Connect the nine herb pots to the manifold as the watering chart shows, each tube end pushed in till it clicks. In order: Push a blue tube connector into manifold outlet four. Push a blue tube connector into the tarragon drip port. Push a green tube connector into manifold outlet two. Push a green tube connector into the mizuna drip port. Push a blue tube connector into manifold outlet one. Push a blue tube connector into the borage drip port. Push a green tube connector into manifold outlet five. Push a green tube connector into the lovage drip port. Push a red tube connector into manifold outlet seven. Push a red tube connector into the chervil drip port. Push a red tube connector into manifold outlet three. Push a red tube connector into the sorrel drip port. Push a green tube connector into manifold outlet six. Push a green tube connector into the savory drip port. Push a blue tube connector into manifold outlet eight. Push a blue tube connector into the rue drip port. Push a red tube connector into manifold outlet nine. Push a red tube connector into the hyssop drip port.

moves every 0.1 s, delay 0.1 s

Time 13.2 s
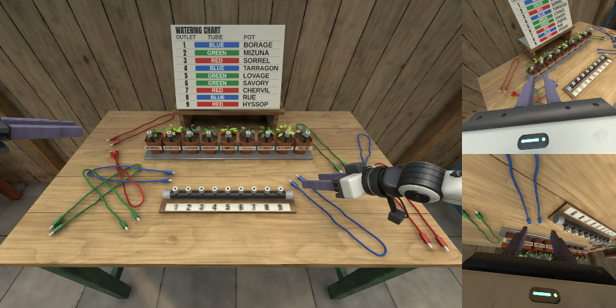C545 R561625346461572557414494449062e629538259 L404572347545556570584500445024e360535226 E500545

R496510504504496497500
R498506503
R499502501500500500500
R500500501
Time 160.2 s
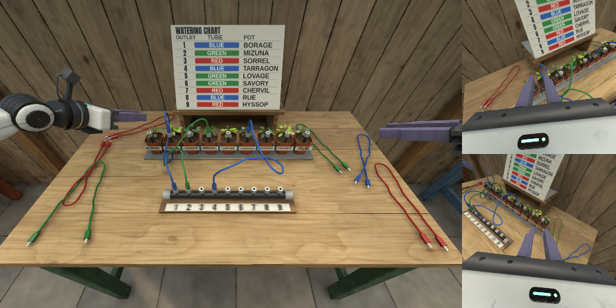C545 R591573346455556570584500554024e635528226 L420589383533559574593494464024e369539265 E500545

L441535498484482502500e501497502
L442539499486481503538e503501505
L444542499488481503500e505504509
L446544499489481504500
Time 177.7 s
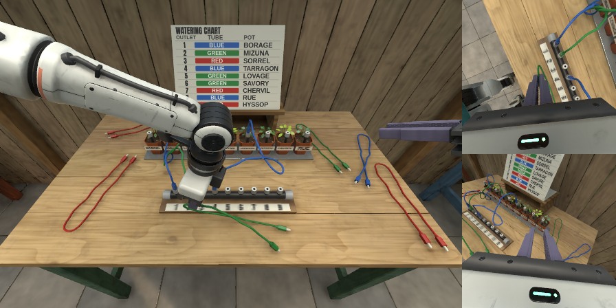C545 R591573346455556570584500554024e635528226 L470615317474596506524501597004e422514301 E500545

L463536499501500501500e474522499
L462535499501500501500e466533497
L462532499501500502500e463541494
L464528499501500502500e462540489
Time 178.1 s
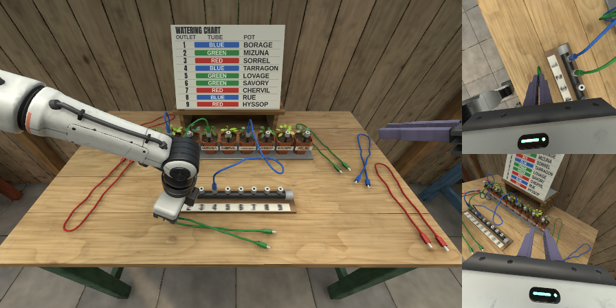C545 R591573346455556570584500554024e635528226 L453630317472596506524500597004e408527300 E500545

L470521499e470531488
Re500499500 L479515500500500502500e480522490
L489508501e489515494
L494504500e494511496
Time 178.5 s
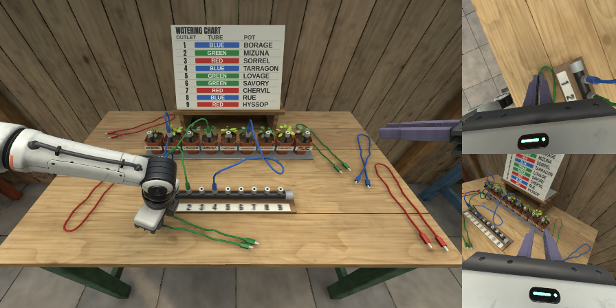C545 R591573346455556570584500554024e635528226 L442639317470595507524501597004e399538296 E500545

L498501500501500500500e497504498
hold
hold
hold
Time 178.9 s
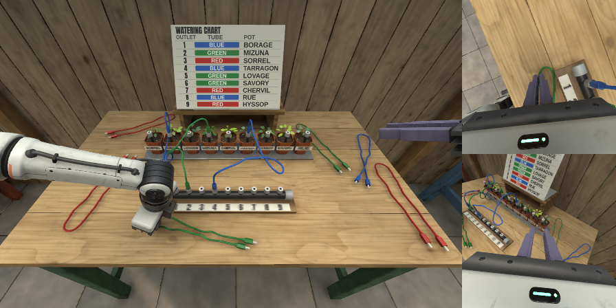C545 R591573346455556570584500554024e635528226 L441639317470595508524500597004e398539295 E500545

L500500500500500500518
hold
hold
hold
L500499500
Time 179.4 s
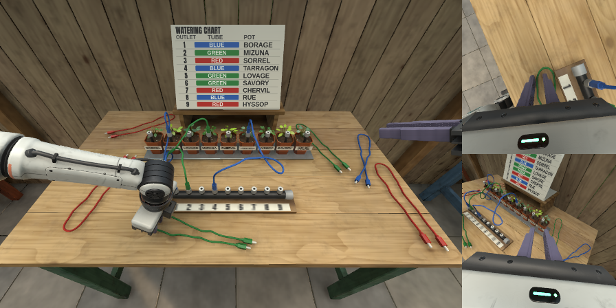C545 R591573346455556570584500554024e635528226 L441639317470595508524500597022e398539295 E500545

L502494500
L504486499
L506476498
L507468498
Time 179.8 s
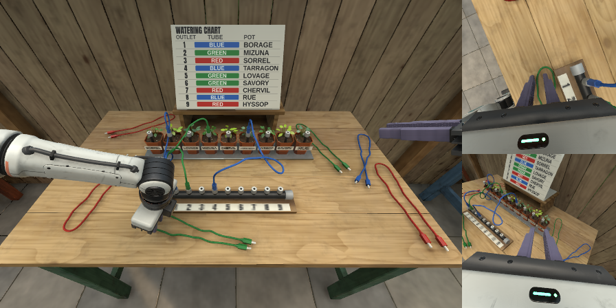C545 R591573346455556570584500554024e635528226 L442635316470595508524500597022e397536295 E500545

L507462499e500478499
L506460499
L504466499
L501477499
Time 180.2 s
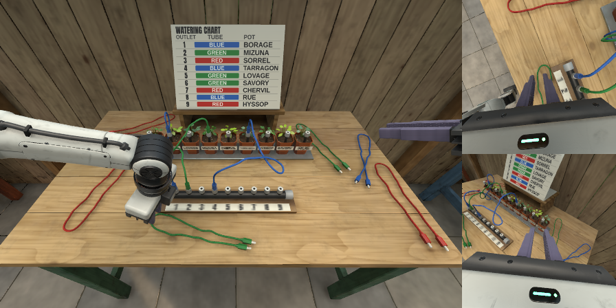C545 R591573346455556570584500554024e635528226 L445618316470595508525499597022e396527294 E500545

L500489500
L500497500
hold
hold
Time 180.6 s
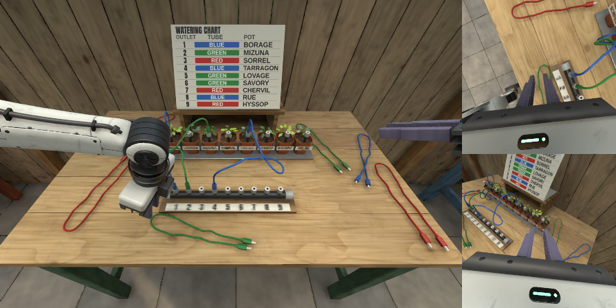C545 R591573346455556570584500554024e635528226 L445614316470595508524500597022e396526293 E500545

L506501499499500496505
L515503498497500490500
L530505496495500483500
L544506494494499477500e491512495
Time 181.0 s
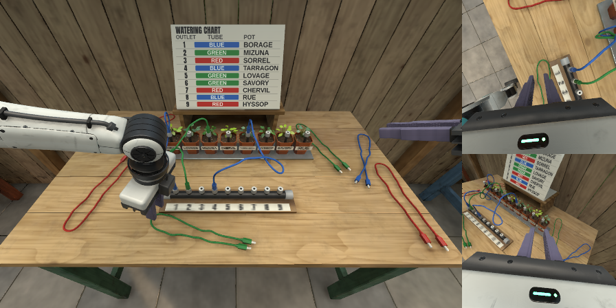C545 R591573346455556570584500554024e635528226 L452615315484599504525500597027e394528292 E500545

L554507493494499473497e491515495
L559507493494499472535e494521497
L560509492494499472500e497526498
L560512492494500472500e499532498
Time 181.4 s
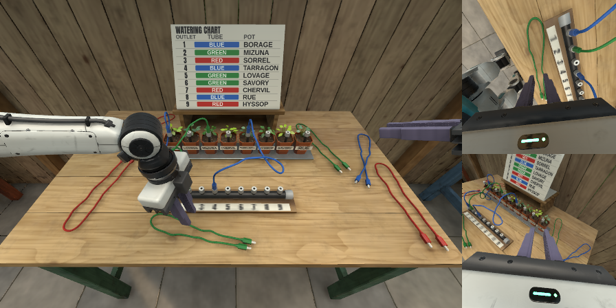C545 R591573346455556570584500554024e635528226 L477619312524597494523500597028e392537291 E500545

L556515492494500473500e502535498
L549518493494499476500e504534498
L536518495496499483500e505530498
L523517496499500490500
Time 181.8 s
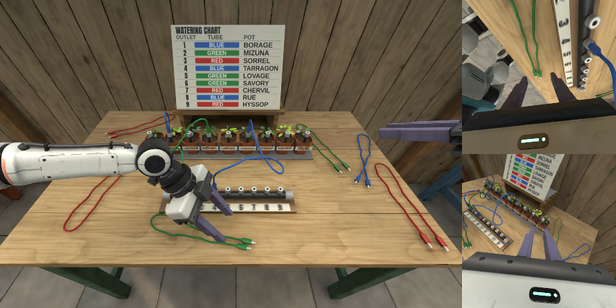C545 R591573346455556570584500554024e635528226 L498626309554583487523501597062e394551291 E500545

L513512497
L506506498
L502502500
hold
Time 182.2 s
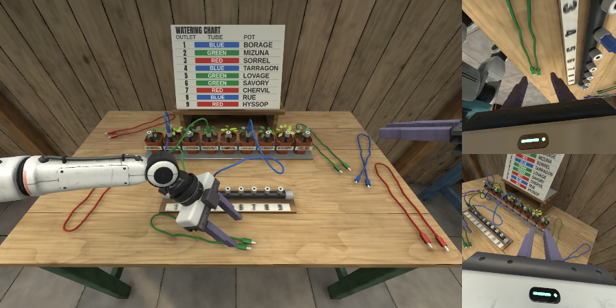C545 R591573346455556570584500554024e635528226 L501629308557581487523500597062e395554291 E500545

hold
L504502500507500498464
L508503500515499496500
L511503500521499495500
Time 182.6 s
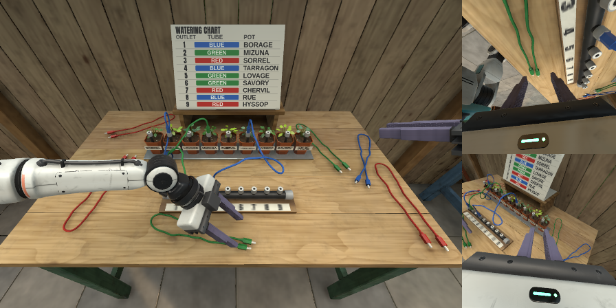C545 R591573346455556570584500554024e635528226 L503630308559580496522488597052e394554290 E500545

L513503499523500495500e494518489
L514504498522501495500e495536481
L512505501520500495500e496545474
L508506502513499496500e499535479
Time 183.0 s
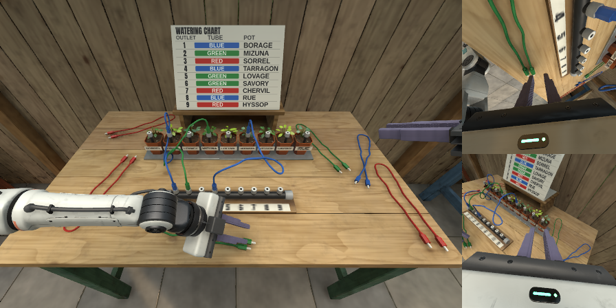C545 R591573346455556570584500554024e635528226 L509632307565573521521457588026e392568283 E500545

L505507501e502520489
L503507501502500500500e503512494
L501506501e502509495
L500505500e501508494
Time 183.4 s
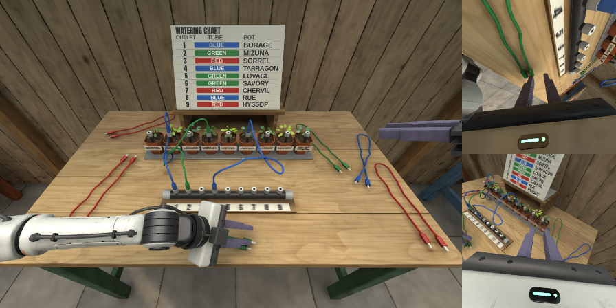C545 R591573346455556570584500554024e635528226 L510635308566571525520452585026e393574279 E500545

L500506500e501508494
L500505499498500500500e501507496
L499505498496500501500e501504498
L499508497491500503500e505497507
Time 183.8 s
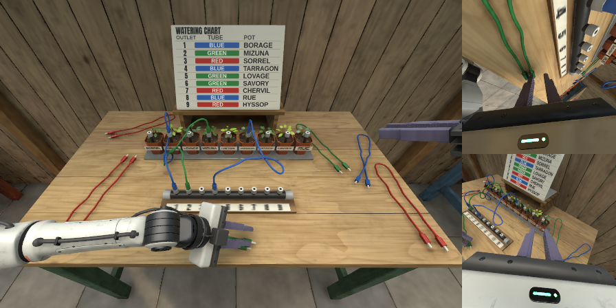C545 R591573346455556570584500554024e635528226 L510636308566572523520454587026e393577277 E500545

L499511497484500504500
L498514497478500506500
L498515496475500507500
L498516496477500507500
